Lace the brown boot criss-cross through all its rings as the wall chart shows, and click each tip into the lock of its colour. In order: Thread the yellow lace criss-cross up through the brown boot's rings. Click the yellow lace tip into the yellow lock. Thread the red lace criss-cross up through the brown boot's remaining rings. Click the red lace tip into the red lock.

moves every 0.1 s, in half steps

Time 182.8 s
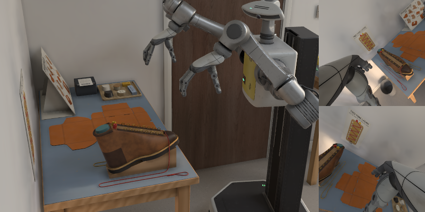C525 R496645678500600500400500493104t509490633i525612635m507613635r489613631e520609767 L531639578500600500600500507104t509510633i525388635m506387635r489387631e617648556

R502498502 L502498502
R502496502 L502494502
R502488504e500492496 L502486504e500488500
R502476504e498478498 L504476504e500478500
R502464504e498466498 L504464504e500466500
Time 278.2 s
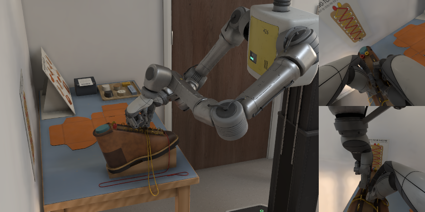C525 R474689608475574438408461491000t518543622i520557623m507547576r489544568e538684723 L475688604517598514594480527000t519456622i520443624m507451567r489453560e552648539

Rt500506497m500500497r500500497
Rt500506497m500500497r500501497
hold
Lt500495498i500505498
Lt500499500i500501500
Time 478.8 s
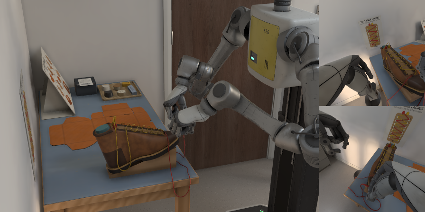C525 R516690615529592474409518462000t519544623i520557624m507549568r489547560e543689711 L513680574481593532596510528004t517464622i519435623m507453580r489457571e611654505

R496498428500494500500t499506498i501495497m500499500 L493508526498500510500
R475504445502502500500t500506497i501494497m500500501r500500501 L487516540496500516500
R455508463502512500500t499507497 L481520553493500522500e487564546
R443512479500516500500t499507497i501493496 L478524563493500526500e486572558
R442512490500518500500t500507497m500500499r500500499 L476526567493500526500e490574564
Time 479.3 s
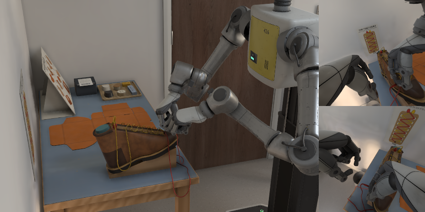C525 R506692603528592474407519468000t519544623i520557624m507549568r489547561e538686698 L508685586466590527592527527004t517464622i519435623m507453580r489457571e608667515

R452510495502516500500t499507497 L478526561493500526500
R466506497502512502500t499507497 L483520550495500522500
R482502498500506502500t499506497i501494497 L489516538496500516500
Rt499504498i501496498m500500501r500500501 L495510526496500510500
Rt499503499i501497499m500499503r500499503 L498504514498500506500
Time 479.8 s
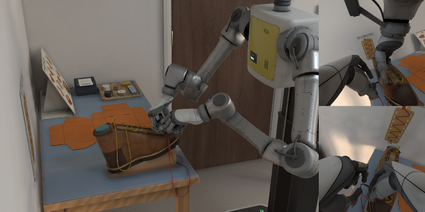C525 R500693602527593473405520474000t519544623i520557624m507549568r489546560e536685696 L504689596453585523587542525004t517464622i519435623m507453580r489457571e608680528

Rt499504499m500499504
Rt499504499r500499503
Rt499504498i500497498m500500502
Rt499503498r500499502
Rt499503498m499500501
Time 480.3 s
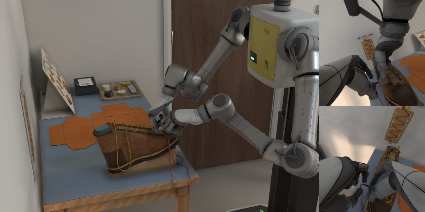C525 R500693602526593473405520474000t519544623i519557623m507548572r489545564e536685696 L504689596452585523587542525004t517464622i519435623m507453580r489457571e609681529

Rt499504499 L498502504
Rt499504499m500500501 L494510506
Rt499504499 L490516506
Rt499503498 L490518506
Rt499503498 L494514506
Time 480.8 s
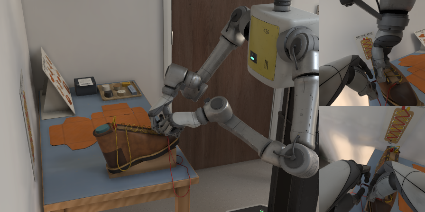C525 R500693602526593473405520474000t519544623i519558623m507547573r489544565e536685696 L501693597452585523587542525004t517464622i519435623m507453580r489457571e608682531

Rt499503499 L498506504
Rt499504499
Rt499504499
Rt499504499
Rt499503499 Lt500497500i500502500
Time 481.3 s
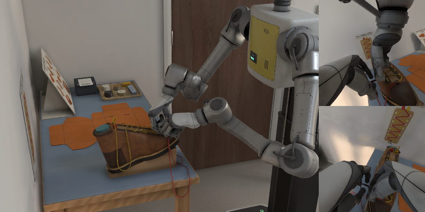C525 R500693602526593473405519474000t519544623i519558624m507547573r489544565e536685696 L501693597452585523587542525004t517464622i519435623m507453580r489457571e608682531

Rt499503498 Lt501495500i500504500
Rt499503498
Rt499503498 Lt501495500i501504500
Rt499504499 Lt501495500i501504500
Rt499504499 Lt501495500i501504500
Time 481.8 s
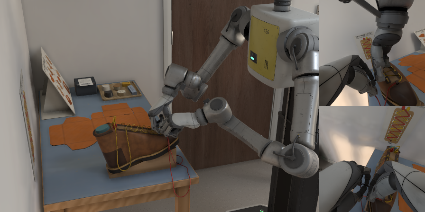C525 R500693602526593473405520474000t519544623i519558623m507547573r489544565e536685696 L501693597452585523587542525000t518457622i520440624m507453580r489457571e608682531

Rt499504499 Li500505500
Rt499503499 Lt500498499i500502499
Rt499503498 Lt500495497i500504497m500500498r500499498
Rt499503498 Lm500500497r500500497
Rt499503498 Lt501493498i501505498m500500496r500500497
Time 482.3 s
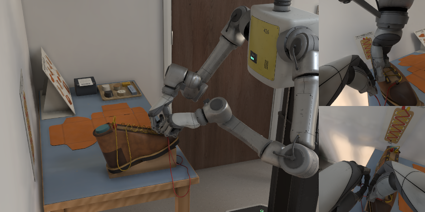C525 R500693602526593473405520474000t519544622i519558623m507547573r489544565e536685696 L501693597452585523587542525000t519456622i519442623m507453577r489456569e608682531

Rt499502499i500498499 Lt501494498i501504498m500500497r500500497
Rt500501500i500499500 Lm500500497r500500497
Rt500499500i500501500 Lt500495498m500500497r500500497
Lt500495498m500500497r500499497
Rt500499500i500502500
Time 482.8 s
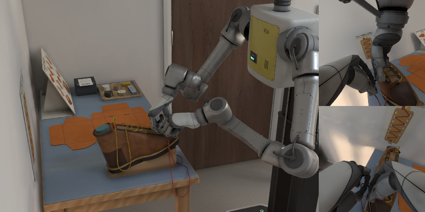C525 R500693602526593473405520474000t518543622i519559623m507548573r489544565e536685696 L501693597452585523587542525000t519456623i520441624m507453573r489456564e608682531

Rt500497500i500503500m500500501r500500501 Lt500495498m500499498
Rt499494500i499506500m500500502r500499503
Rt499494500m500501503r500499505
Rm499501503
Rm499500502r500500503
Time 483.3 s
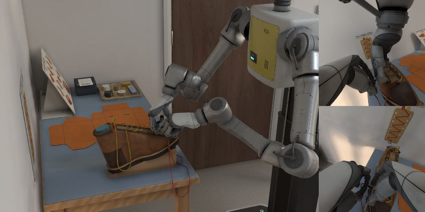C525 R500693602526593473405520474004t517537623i519565624m507548577r489543570e536685696 L501693597452585523587542525000t519456623i520441624m507452571r489455564e608682531

Rm500500502
Rm500500502
R498492506500500502500m500500502
R494478514498500504500
R491474526494500510500m500500502
R489484542491498520500m500499502
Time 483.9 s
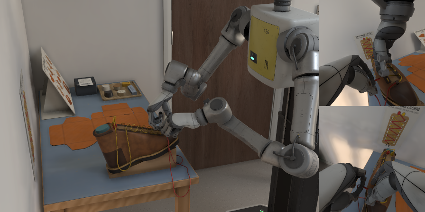C525 R498690605521593471404514474004t517536623i518565624m507548579r489544571e535684698 L501693597452585523587542525000t519456623i520441624m507452571r489455564e608682531

R489498550489498526500e518512574 L500500504
R491510548489498526500 L498506510498500500500e490500504
R495518534491498522500 L494510514496498500500e484504510
R498526512 L494512516496496498500
R502524496 L494512514
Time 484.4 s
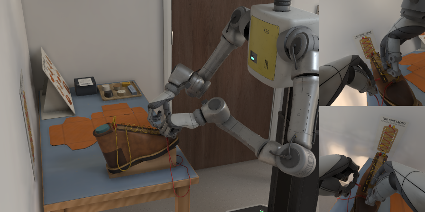C525 R495694613505593464404495472003t517536623i518565624m507547580r489544571e541688713 L500696600452585521587542526000t519456623i520441624m507452571r489455564e606683533

L494510510498498500500
L496508508498498500500
L500504506
hold
hold
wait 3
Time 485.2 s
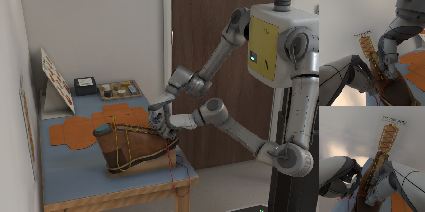C525 R495695612506593464404495472003t517536623i518565624m507547580r489544571e542688713 L499697601452586519587542526000t519456623i520441624m507452571r489455564e605685536

L502498500
hold
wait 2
L500500508498498500500
R502500500 L498500514498496500500
R502504500 L496500518
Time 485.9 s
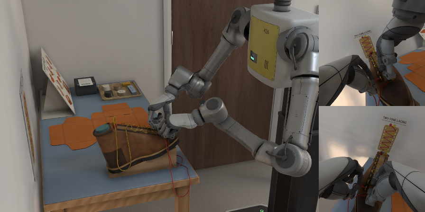C525 R495695612506593465404495472003t517536623i518565624m507547580r489544571e542688713 L499698602452586518586542527000t519456623i520441624m507452571r489455564e604686538

R502508498 L497500520
R502510496 L496500518
R502510496500500498500 L496498516
R502510496 L498498510
R502510498
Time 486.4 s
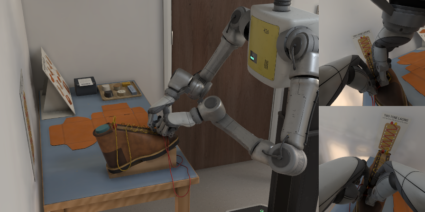C525 R496698611506593464404496472003t517536623i519565623m507547580r489544571e543689712 L497698606452586518586542527000t519456623i520441624m507452571r489455564e602688541

R504506500
hold
Ri499502502
hold
Rt501502500i500501502
Rt501506500i500497501
Ri500496501
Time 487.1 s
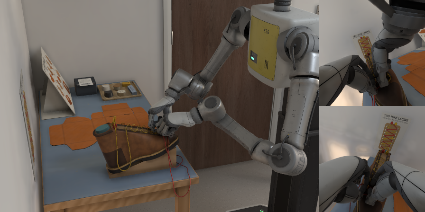C525 R496698611506593464404496472000t518539623i519563623m507547580r489544571e544689712 L497698606452586518586542527000t519456623i520441624m507452571r489455564e602688541

Rt501506500i500496501 Lt500494498i500504499r500499499
R502502500t501506500i500496501
Rt501505500i500496501
Rt500502499i500500501
Rt501507497i501495498m500500499 Lt500494497
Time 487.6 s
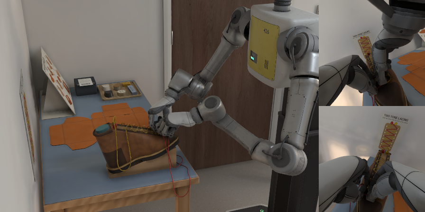C525 R496698611506593464404496472000t518544624i519558624m507547580r489544571e544689712 L497698606452586518586542527000t519456623i519441624m507452571r489454563e602688541

Rt502511496i502492496m500500497r500500497 Lt500494497
Rt502513495i502489495m500500496 Lt500494497
Rt502513494r500500497 Lt500494497
Rt501512494m500500497r500500497 Lt500496498i501503499
Rt502513494i502489494m500500497r500500497 Lt500499499i500501499
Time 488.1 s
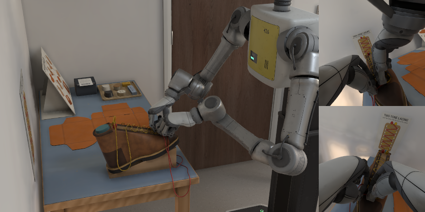C525 R496698611506593464404496472000t519544624i520558624m507547576r489544567e544689712 L497698606452586518586542527000t519456623i519442624m507452571r489454563e602688541

Rt502513494m500500497r500500497 Lt500501500i500499500
Rt501513494m500500497r500501497
Lt500501500i500498500
Rt502512494m500500497r500501497 Lt500502500
Lt499504500i499497500
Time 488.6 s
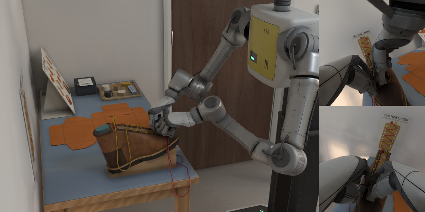C525 R496698611506593464404496472000t519545623i521557624m507547571r489545562e544689712 L497698606452586518586542527000t518458623i519440624m507452571r489454563e602688541

Rt502513494m500501497r500501498 Lt499507500i499494500m500500502r500501503
Li499495500m500499504r500501505
Lm499501507r500501506
Lt500501500r500501505
Lm500501504
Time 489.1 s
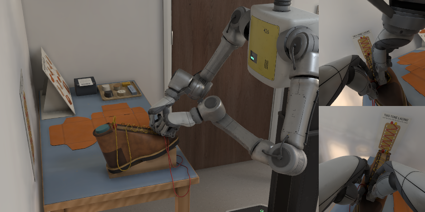C525 R496698611506593464404496472000t519545623i521557624m507548568r489546561e544689712 L497698606452586518586542527005t517464623i518434624m507453577r489456569e602688541

R502502500 L504496500i500501500m500500502r500501502
R502500504504502502500 L510484498502500500500m500500502
R500498510508502502500 L516472496e500492486
R496498518510502498500 L512474500506500502500e502494490
R493498524508500492500 L504482504510500504500e506500498
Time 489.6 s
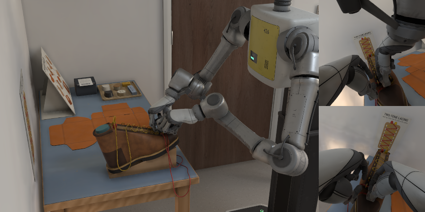C525 R495698613506595469404497473000t519545623i521557624m507548568r489546561e543689712 L499694605452585520586542528004t517464623i518434624m507453580r489457571e603687540

R494494518512498490500 L500492510514498504500e508506506
R496492508518498492500 L498496512514498504500e508508508
R498490502524496495500 L496498512514500504500
R498488500526496495500 L496498510514500506500
R498486500526496491500 L498496510514500506500
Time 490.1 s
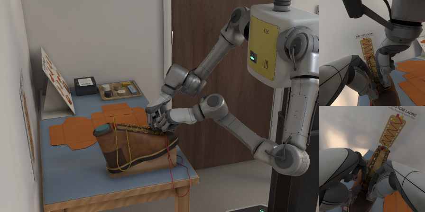C525 R494697616513598485405508471000t519545623i521558624m507548568r489546561e535684708 L498692608449580530584541534004t517464623i518434624m507453580r489457571e605689542

R496486504524498489500 L498496510514500504500
R496488506516500490500 L498498510512500504500
R496490506508500490500 L498498510510498504500
hold
hold
